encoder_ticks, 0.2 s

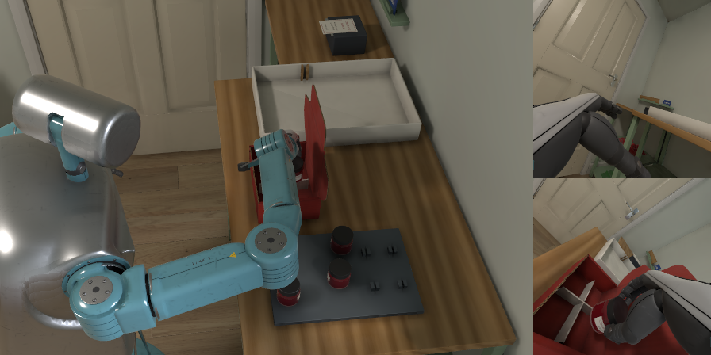R joints 107 9 -93 83 68 -47 17, 599 99 942, 31 0 -95, 44 89 14, 46, tips 15 16 124, 21 77 125, 4 76 125. L joints -51 21 20 96 35 53 68, 229 480 748, 95 -25 -21, -32 -85 -41, 96, tips 15 12 123, 21 -106 124, 4 -106 125. Torso joints 205. Base. Camera 139 -880 2049, 25 63 -73, 93 -36 1
3268,2152,988,2991,2817,1512,2237,46,15,16,124,21,77,125,4,76,125,1473,2289,2270,3135,2448,2653,2818,96,15,12,123,21,-106,124,4,-106,125,205,0,0,2048

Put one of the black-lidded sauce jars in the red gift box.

3240,2029,1006,2792,2880,1546,2100,31,16,33,121,20,67,123,4,70,123,1473,2289,2270,3135,2448,2653,2819,96,15,12,123,21,-106,124,4,-106,125,205,0,0,2048
